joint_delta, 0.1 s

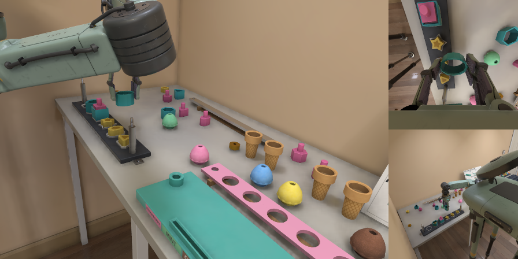R joints 54 102 -71 130 -69 96 -6, 559 80 126, 1 0 -100, 100 -8 1, 54. Torso joints 617. Base. Camera 264 -677 370, 55 73 -41, 82 -58 6

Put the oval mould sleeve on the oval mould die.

R563466516575500511469491 T501 B500500500
